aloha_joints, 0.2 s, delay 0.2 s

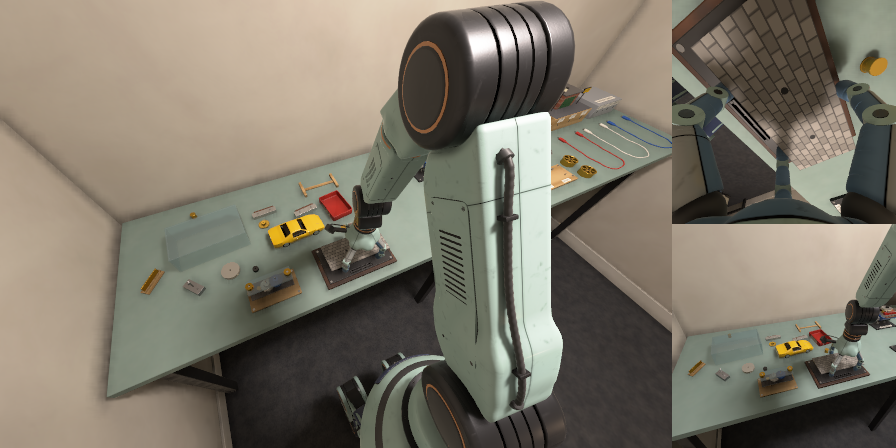R joints 7 24 128 8 16 45, 374 -45 35, 8 1 -100, 50 -87 3, 115, tips 0 -66 147, 60 34 147, -54 28 148. Torso joints 275. Base. Camera 41 179 697, 55 -25 -80, -41 -91 0
[0.125, 0.420, 2.236, 0.145, 0.277, 0.784, 0.81, 0.000, -0.066, 0.147, 0.060, 0.034, 0.147, -0.054, 0.028, 0.148, 0.275, 0.000, 0.000, 0.000]

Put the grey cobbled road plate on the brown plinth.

[0.125, 0.419, 2.236, 0.145, 0.278, 0.784, 0.93, 0.000, -0.075, 0.147, 0.068, 0.039, 0.147, -0.065, 0.036, 0.148, 0.275, 0.000, 0.000, 0.000]
